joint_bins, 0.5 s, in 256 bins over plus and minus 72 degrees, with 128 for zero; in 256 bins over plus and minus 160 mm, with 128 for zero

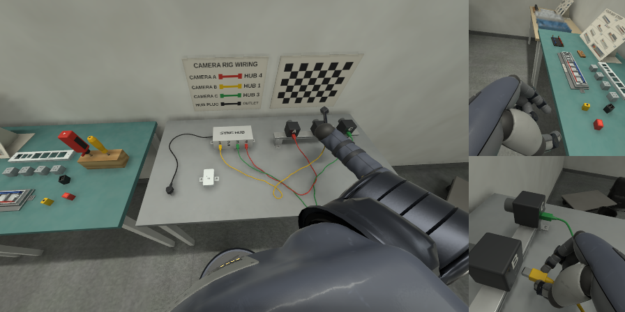R joints -14 53 13 89 7 -76 128, 395 -698 104, 45 -25 -86, -46 -89 2, 3, tips 17 35 124, 16 60 125, 7 45 63, -10 43 55, -22 42 51. L joints 2 116 -50 128 -6 -46 -167, 429 520 255, 70 -19 -68, -26 -97 0, 16, tips 15 -25 124, 15 -69 126, 6 -43 74, -10 -41 66, -21 -39 60. Torso joints 841. Base. Head -27 53. Camera 116 -34 694, 53 -28 -80, -46 -89 0

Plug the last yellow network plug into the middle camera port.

126 131 127 126 130 137 120 0 128 128 128 128 128 128 128 128 128 128 128 128 128 128 128 128 128 128 128 128 128 128 41 128 128 128 128 128 128 128 128 128 128 128 128 128 128 128 128 128 128 128 128 128
